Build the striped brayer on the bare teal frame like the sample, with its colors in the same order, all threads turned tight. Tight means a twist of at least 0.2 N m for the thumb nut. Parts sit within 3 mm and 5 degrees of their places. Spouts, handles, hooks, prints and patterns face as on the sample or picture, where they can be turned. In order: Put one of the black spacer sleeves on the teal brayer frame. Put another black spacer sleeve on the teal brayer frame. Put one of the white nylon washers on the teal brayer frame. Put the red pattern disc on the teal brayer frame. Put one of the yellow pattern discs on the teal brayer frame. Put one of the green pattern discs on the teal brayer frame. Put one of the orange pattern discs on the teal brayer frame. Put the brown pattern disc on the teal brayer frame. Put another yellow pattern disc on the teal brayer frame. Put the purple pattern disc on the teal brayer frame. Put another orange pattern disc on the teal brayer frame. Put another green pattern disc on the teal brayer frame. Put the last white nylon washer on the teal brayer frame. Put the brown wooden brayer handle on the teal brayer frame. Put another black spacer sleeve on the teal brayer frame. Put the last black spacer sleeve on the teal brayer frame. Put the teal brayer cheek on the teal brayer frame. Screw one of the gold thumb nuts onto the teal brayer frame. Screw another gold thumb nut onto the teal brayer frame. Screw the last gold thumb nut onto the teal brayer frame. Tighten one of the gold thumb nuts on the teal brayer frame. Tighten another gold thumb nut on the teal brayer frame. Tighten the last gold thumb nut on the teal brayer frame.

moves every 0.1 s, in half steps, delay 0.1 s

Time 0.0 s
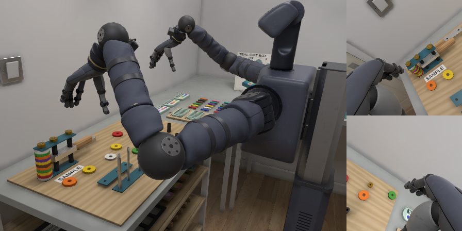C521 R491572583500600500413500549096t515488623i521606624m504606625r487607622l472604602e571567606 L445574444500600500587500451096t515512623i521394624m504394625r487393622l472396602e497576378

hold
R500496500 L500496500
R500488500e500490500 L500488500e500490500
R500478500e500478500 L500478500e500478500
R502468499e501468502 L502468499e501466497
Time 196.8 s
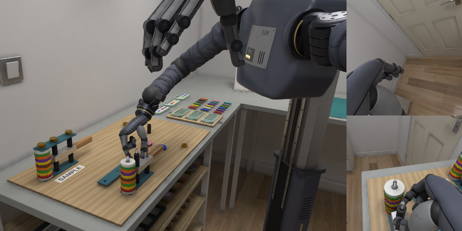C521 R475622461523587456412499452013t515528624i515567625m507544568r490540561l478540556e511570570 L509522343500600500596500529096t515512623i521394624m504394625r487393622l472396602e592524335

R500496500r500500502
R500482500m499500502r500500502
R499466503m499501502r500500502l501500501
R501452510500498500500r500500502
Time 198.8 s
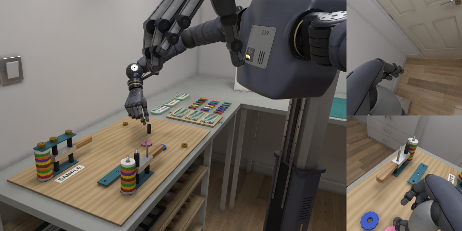C521 R477617529536592489476498403013t515527624i515567625m506543574r490540566l479539560e522539596 L509522343500600500596500529096t515512623i521394624m504394625r487393622l472396602e592524335

R501518606500460506500
R504520602500462506500
R503522594502464506500
R502532571504472505500
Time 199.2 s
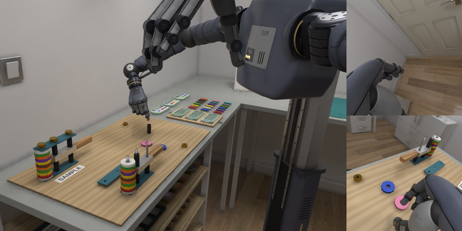C521 R477621555533594500508498400013t515527624i515567625m506543574r490540566l479539560e521539596 L509522343500600500596500529096t515512623i521394624m504394625r487393622l472396602e592524335

R500538542501484504500
R500538519501492502500
R500532506
R501518502
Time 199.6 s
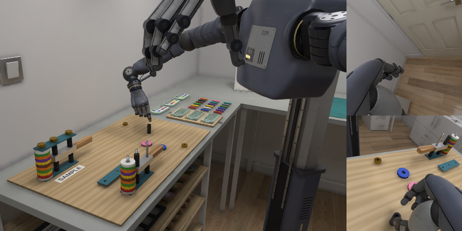C521 R478628565530595505522499402013t515527624i515567625m506543574r490540566l479539560e520543594 L509522343500600500596500529096t515512623i521394624m504394625r487393622l472396602e592524335

hold
hold
hold
R500510500t500498500i500502500
R497520499
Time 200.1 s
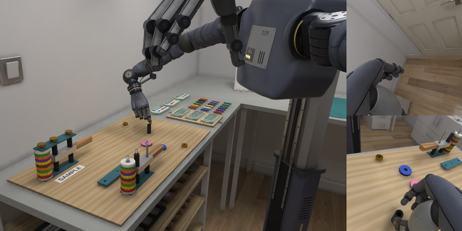C521 R478631566530595506522499402013t515527624i515567625m506543574r490540566l479539560e519544593 L509522343500600500596500529096t515512623i521394624m504394625r487393622l472396602e592524335

R499526498
R500526500
R501522502
R500518500
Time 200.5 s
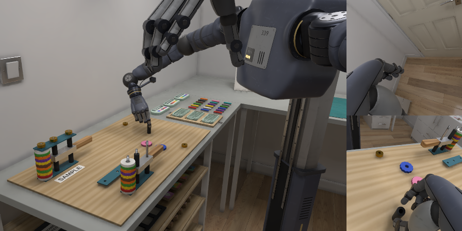C521 R477636566530595506522499402016t515525624i516569625m506544574r490540566l479539560e518547591 L509522343500600500596500529096t515512623i521394624m504394625r487393622l472396602e592524335

R500510500
R500504500
hold
hold
Rt500504500i499496500
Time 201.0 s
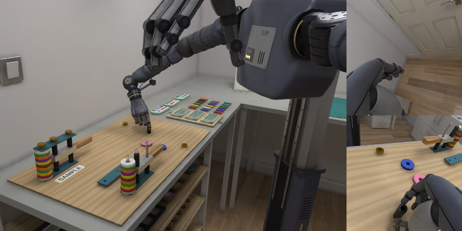C521 R477638566530595506522499402016t515525624i516569625m506544574r490540566l479539560e518549590 L509522343500600500596500529096t515512623i521394624m504394625r487393622l472396602e592524335

Ri499495500
Rt500504500i500495500
Rt500504500i501494500
Ri501494500
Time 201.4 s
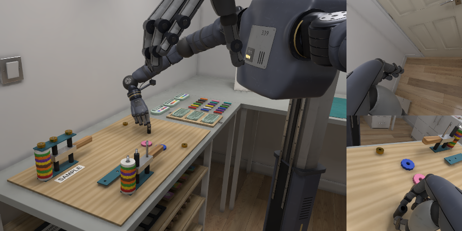C521 R477638566530595506522499402010t515529624i515564626m506544574r490540566l479539560e518549590 L509522343500600500596500529096t515512623i521394624m504394625r487393622l472396602e592524335

Rt500503500i500494500
Rt500499500i500498499
Rt501506499i501494498m500500499r500500499l500501499
Rt501512497i502489496m500500497r500500497l501500497
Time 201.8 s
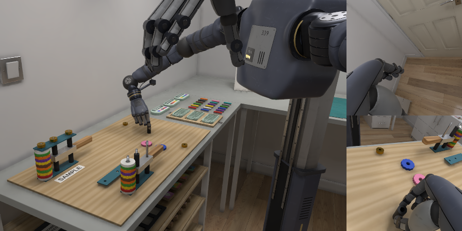C521 R477638566530595506522499402007t515529624i516559626m506544574r490540566l479539560e518549590 L509522343500600500596500529096t515512623i521394624m504394625r487393622l472396602e592524335

Rt501515495i502488495l501500497
Rm500500497r500500497l501500497
Rt501514496i502487496m500500497r500500497l501500497
R502498499m500500497
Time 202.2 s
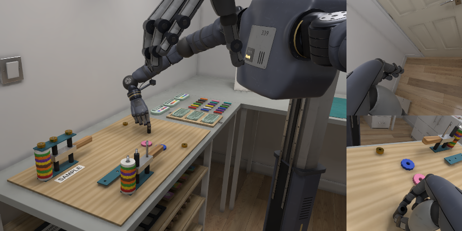C521 R477638566530595506522499402004t515532624i516559625m506544571r490540562l479539556e518549590 L509522343500600500596500529096t515512623i521394624m504394625r487393622l472396602e592524335

R501484496m500500497r500500497l500500498
R501470491
R502464470i502486495m500500497r499501497l500501498
R504464446
